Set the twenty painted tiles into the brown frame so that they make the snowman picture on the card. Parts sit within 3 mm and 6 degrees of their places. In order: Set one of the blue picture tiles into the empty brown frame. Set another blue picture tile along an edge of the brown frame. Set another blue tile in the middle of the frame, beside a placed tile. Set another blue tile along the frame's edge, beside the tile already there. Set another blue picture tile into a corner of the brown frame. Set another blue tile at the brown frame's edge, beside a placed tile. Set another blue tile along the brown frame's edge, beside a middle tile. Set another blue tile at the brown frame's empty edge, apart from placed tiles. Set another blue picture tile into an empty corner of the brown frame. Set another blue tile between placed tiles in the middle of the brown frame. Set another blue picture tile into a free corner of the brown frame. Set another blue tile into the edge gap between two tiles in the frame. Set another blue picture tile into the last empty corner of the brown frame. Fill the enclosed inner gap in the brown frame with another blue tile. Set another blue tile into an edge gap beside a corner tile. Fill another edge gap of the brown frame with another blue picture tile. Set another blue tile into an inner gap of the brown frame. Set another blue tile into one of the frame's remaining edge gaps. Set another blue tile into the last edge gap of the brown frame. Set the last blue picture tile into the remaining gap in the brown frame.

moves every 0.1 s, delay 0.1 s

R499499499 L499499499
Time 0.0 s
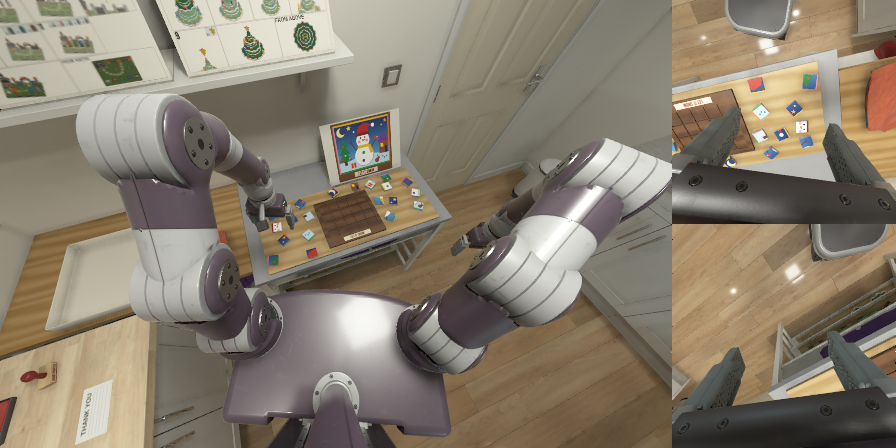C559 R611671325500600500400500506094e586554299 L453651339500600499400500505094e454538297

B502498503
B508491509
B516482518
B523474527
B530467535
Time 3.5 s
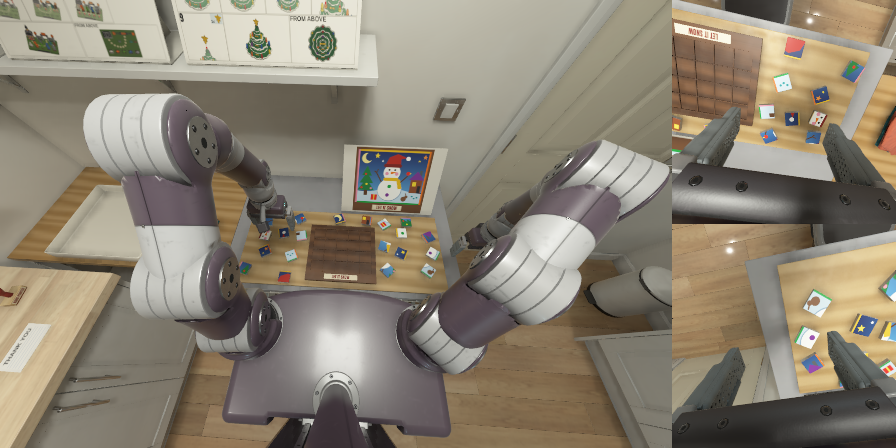C559 R611673326500600500400500506094e587556299 L453652338500600499400500505094e454539298

R499519498e500520500 L499519499e500520500
R499519499e500520500 L499519499e500520500
R499519499e500520500 L500519499e500520500
R499519499e500520500 L500519499e500520500
R500518499e500520499 L499519499e500520499
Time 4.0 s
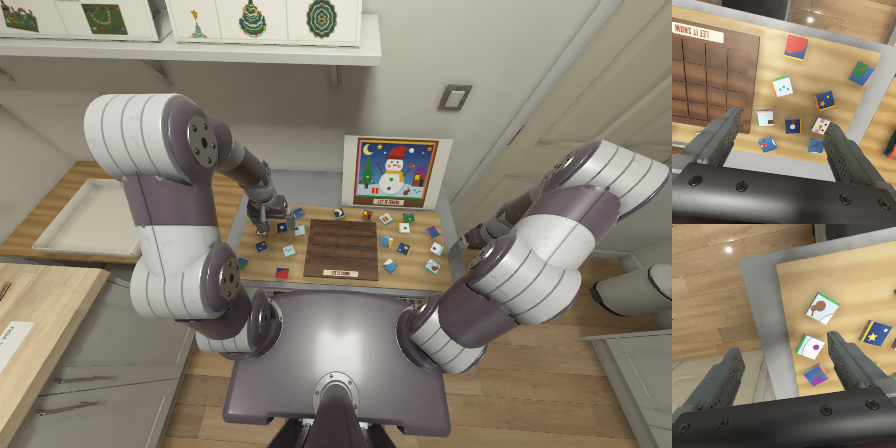C559 R611674325500600500400500506094e587556299 L453653339500600499400500505094e454539298

R500518499e499520499 L499519499e500520499
R499519499e500520500 L499519499e500520499
R499519499e500520500 L499519499e500520500
R499518499e499519500 L499518499e500520499
R500514499e498517498 L499515499e500518496
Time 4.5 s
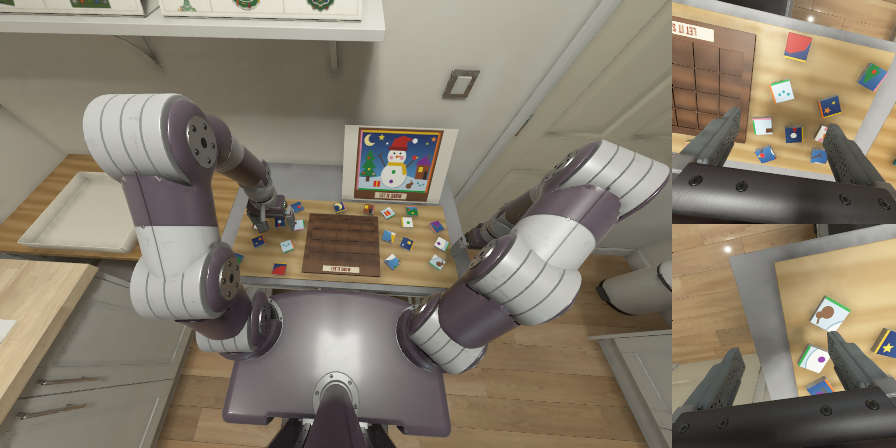C559 R611673326500600500400500506094e587555299 L453652339500600499400500505094e454537298

R500509499e498512498 L500509499e500513496
L500503498
hold
hold
hold
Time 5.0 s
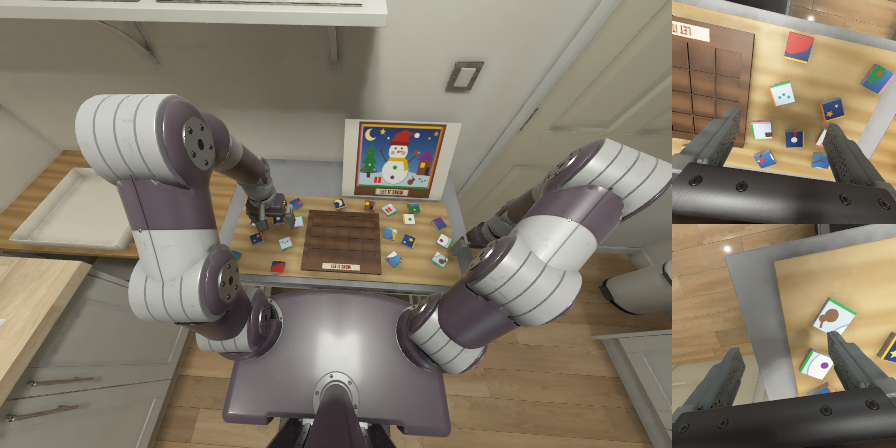C559 R611671326500600500400500506094e586555299 L453651339500600499400500505094e454538296

hold
R499500499500500500460 L499503499500500500460
R498501500500501500460 L499506501500499500460
R497503503500503500473 L500513508500497500463
R495505506500507500500 L502520519500494500500
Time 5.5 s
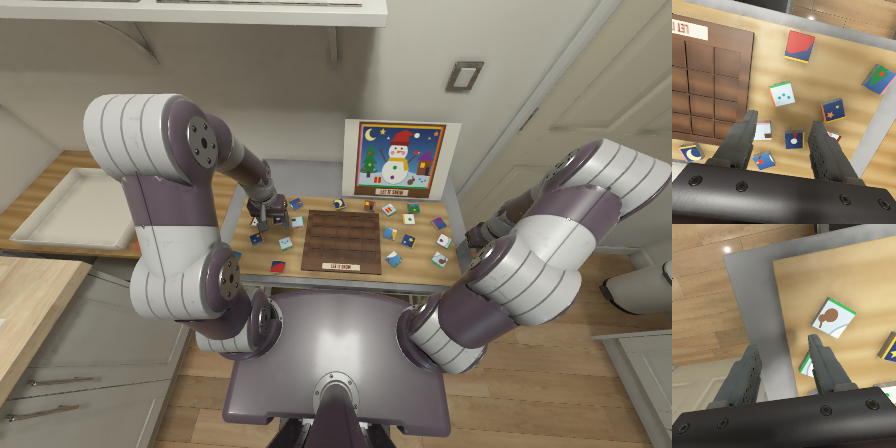C559 R611672326500600500400500507053e586555299 L453653339500600499400500504054e454539298

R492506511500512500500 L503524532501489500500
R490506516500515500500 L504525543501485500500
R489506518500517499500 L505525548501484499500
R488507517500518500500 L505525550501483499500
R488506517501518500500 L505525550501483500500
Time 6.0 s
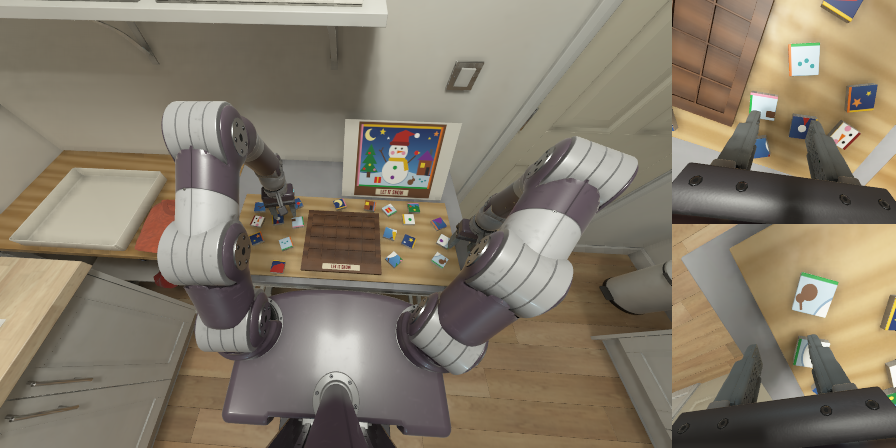C559 R606676334500600499406500533053e584558304 L456667360500600499402500480052e455551317

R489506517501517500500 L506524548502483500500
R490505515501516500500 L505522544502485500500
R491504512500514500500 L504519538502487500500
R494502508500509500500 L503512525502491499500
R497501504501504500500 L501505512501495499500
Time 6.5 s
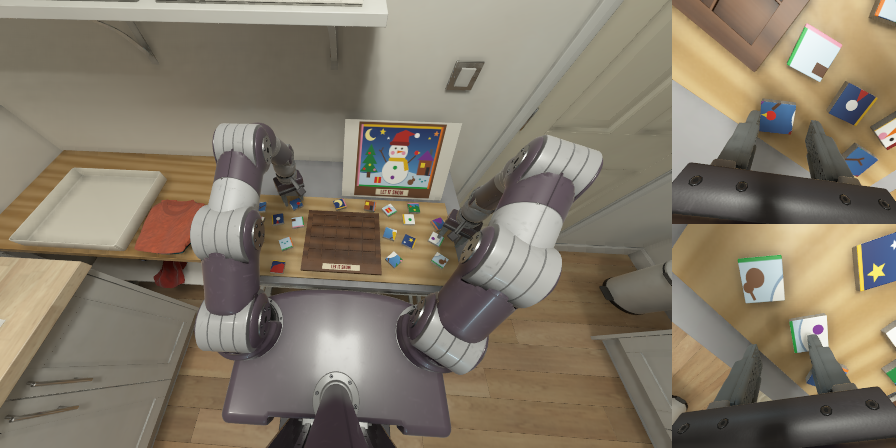C559 R601679342500600499419500559053e581562310 L458679383500600499411499453052e457571333

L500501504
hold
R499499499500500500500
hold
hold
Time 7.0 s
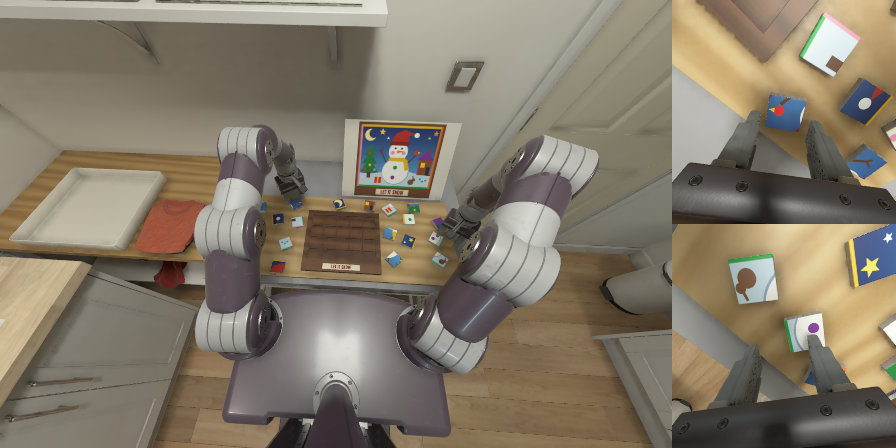C559 R600680343500600500421500561053e581563311 L459680386500600500413500451052e457575335

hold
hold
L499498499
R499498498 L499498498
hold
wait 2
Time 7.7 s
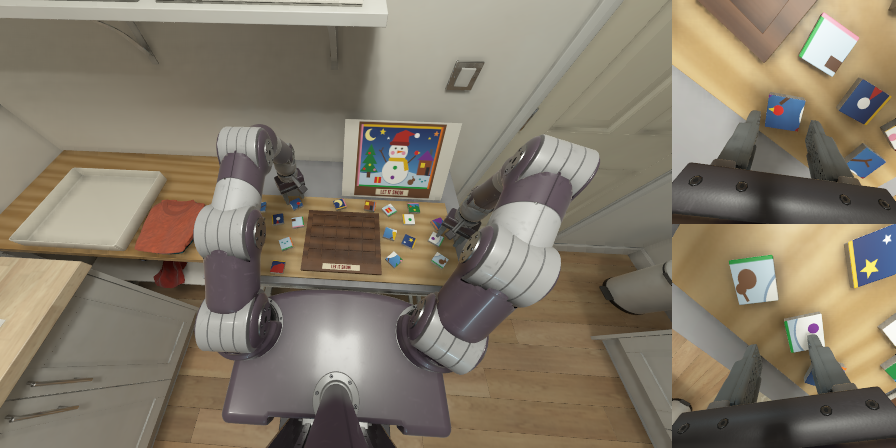C559 R600679342500600500421500561053e581562311 L459680385500600500413500451052e457574335

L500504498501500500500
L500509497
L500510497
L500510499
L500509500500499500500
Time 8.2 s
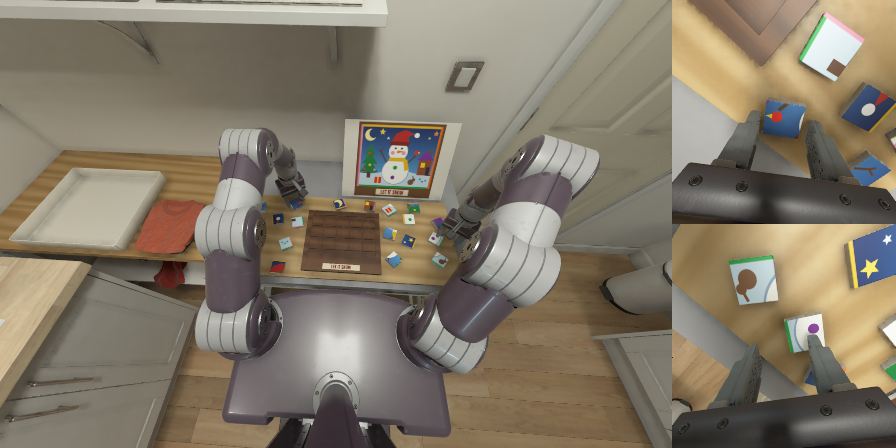C559 R600679342500600500421500561053e581562311 L459684385500600500413500451052e457576335

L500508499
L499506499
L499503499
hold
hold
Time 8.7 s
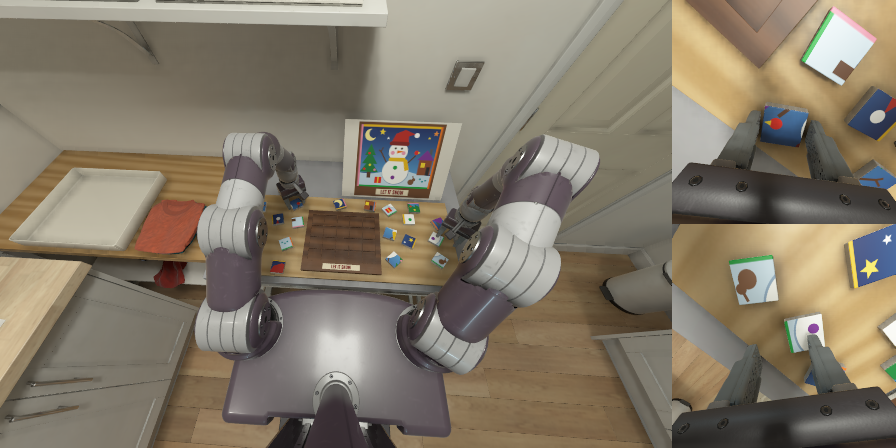C559 R600679342500600500421500561053e581562311 L459687385500600500413500450052e457579337

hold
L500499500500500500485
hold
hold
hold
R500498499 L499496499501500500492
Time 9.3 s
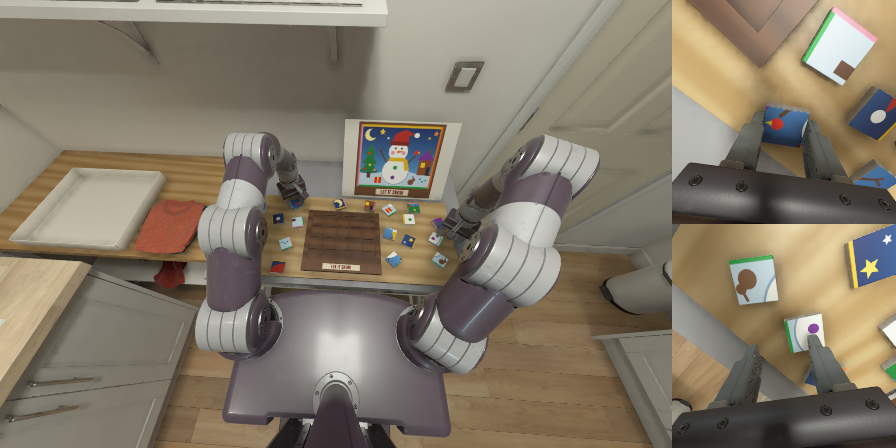C559 R600679342500600500421500561053e581562311 L459687385500600500413500450044e457579337

R500497499 L500490498
R499495500 L505483495500502500500
R498493500 L514478490499504500500
R497493500500499500500 L526477484500507500500
R496494501500498500500 L538481477500511500500
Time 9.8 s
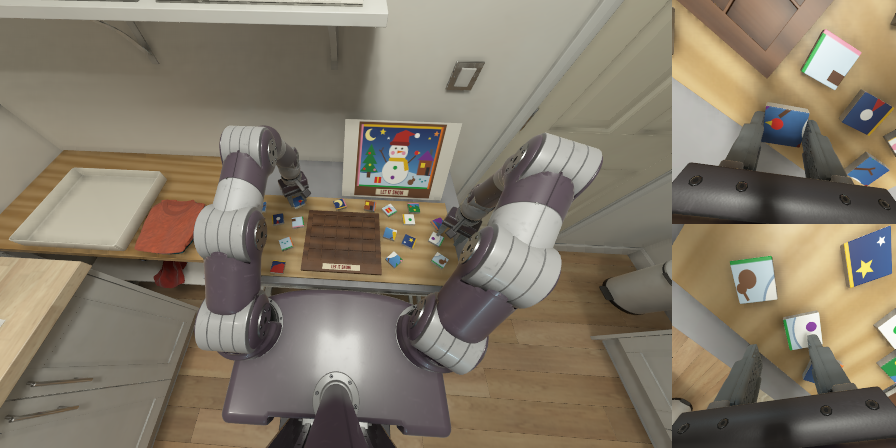C559 R600677343500600500420500560053e580561310 L465678381500600501410500456044e461570332

R495496502 L547487472499513500500
R495498503500499500500 L550494470499514500500
R495499503500498500500 L550499470499514500500
R494499503500498500500 L551500469499515499500
R494500502500498500500 L551501468499515499500
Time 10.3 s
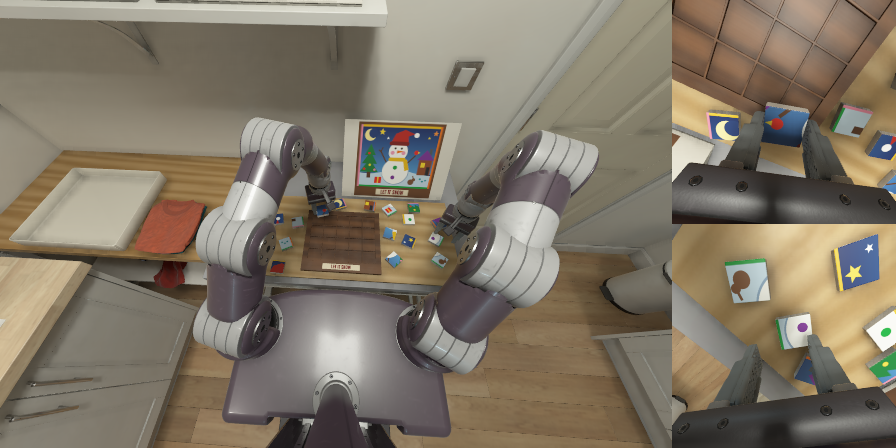C559 R597676344500600500419500558053e578560311 L489675367499600501402499478044e474564325

R494502502 L551502469500514499500
R494503502500499500500 L547504471500513499500
R495505502500498500500 L542505474499512499500
R496505501 L532505480499509499500
R497504500 L518505488500506499500
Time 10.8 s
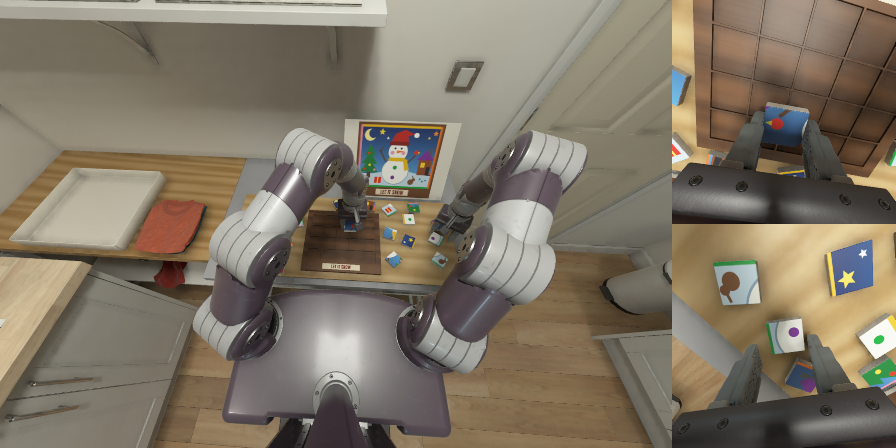C559 R594679346500600499417500555053e577562313 L516678352499600500400499504044e491565317

R498502500 L508503494
hold
hold
hold
R499505498501502500500 L500504501
R498511498501504500500 L500509502499500501500
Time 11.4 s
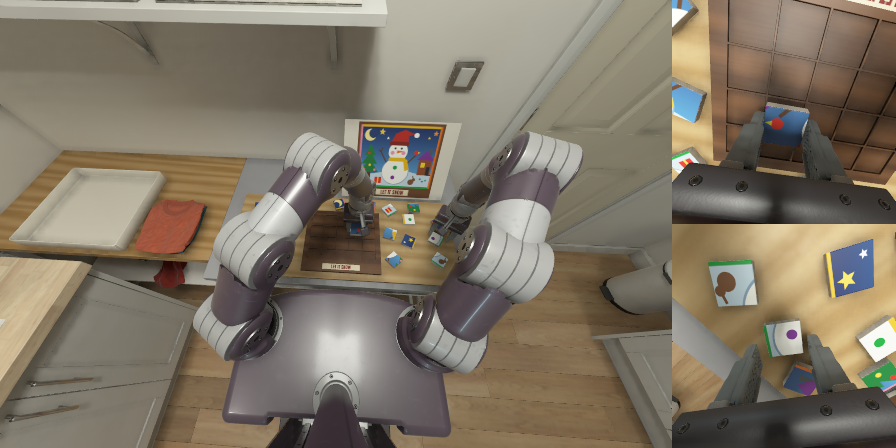C559 R594680346500600499417500555053e577563314 L518679351500600500400500506044e493566316

R498513499 L500511501
R499511499 L499510500
R499508499 L499508499
R499504499 L499505499
hold
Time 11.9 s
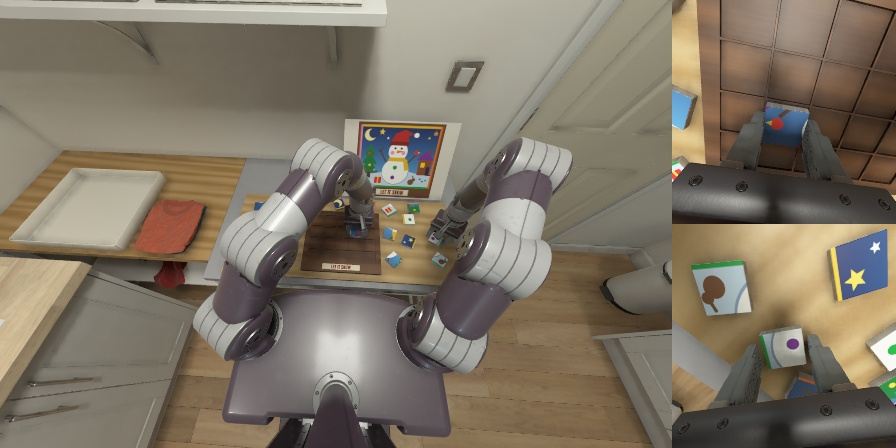C559 R594686346500600500419500558053e578567316 L518684351499600499400499506044e494571318

R499500499
hold
hold
R499498499500500500485 L499500499500500500510
L499500499500500500509
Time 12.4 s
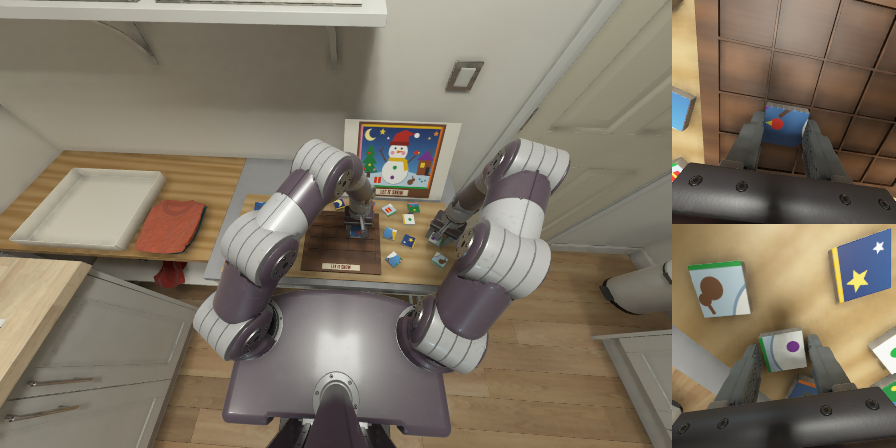C559 R594687346500600500419500558053e578568316 L518685351499600500400499506044e494571319

hold
hold
R499498499500500500492
R499493499 L499495499
R497487499500501499500 L497491499
R489481497500504499500 L488488501
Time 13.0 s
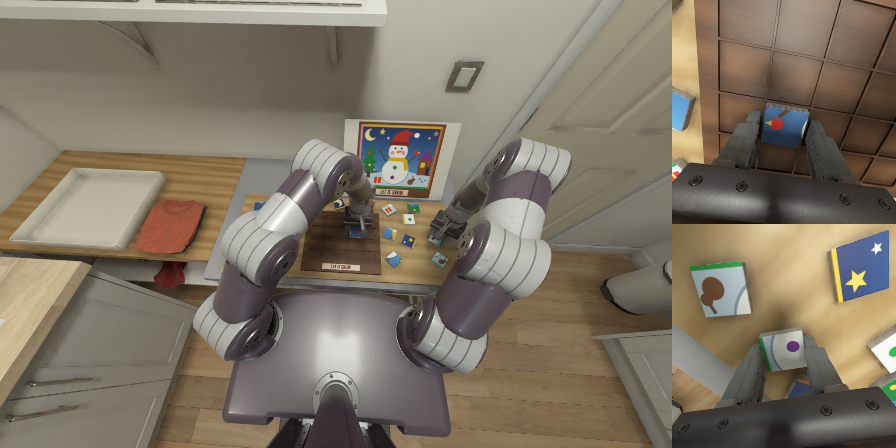C559 R594685346500600500419500558044e577566315 L518684351499600499400499506053e494569318

R478476495500507500500 L476486503501501500500
R462478492500511500500 L459487504500502500500
R451484490500515500500 L447490506500502500500
R445491489500517501500 L440495507500502500500
R443497488500518501500 L439498508500503501500
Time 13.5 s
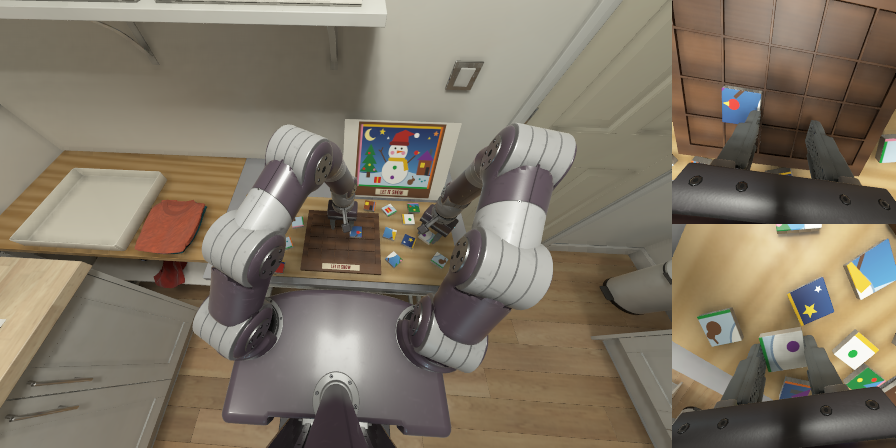C559 R576675343501600500432501574044e563555311 L499678354500600500400500509053e480562320

R444500488500518501500 L440499508500503501500
R445500488500518501500 L440500507500503501500
R444499488501518501500 L439500508501502501500
R443500488500518501500 L438499508501502501500
R443500488500518502500 L438499507500503501500
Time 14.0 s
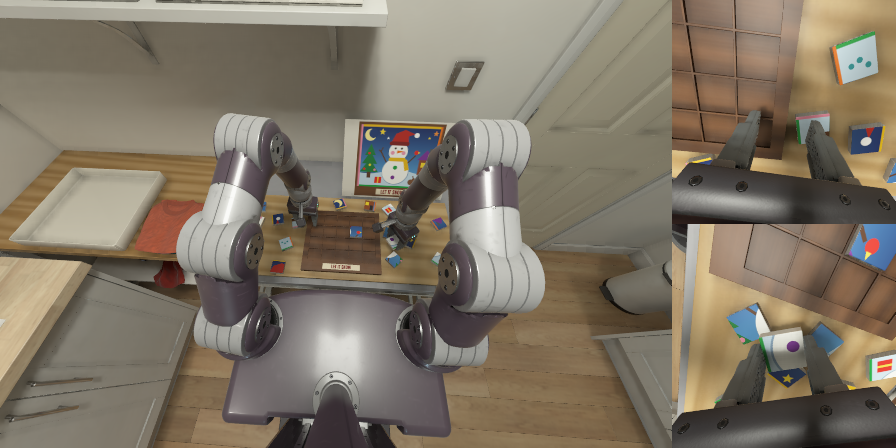C559 R548675337502600500458500591044e548553309 L470678358500600500401500513053e464560323

R444500489500519502500 L439500508500503501500
R444501489500518501500 L440502508500503502500
R445503489500518501500 L441503507
R450505489500516501500 L446504506500502501500
R458506491500514501500 L454505506501502501500
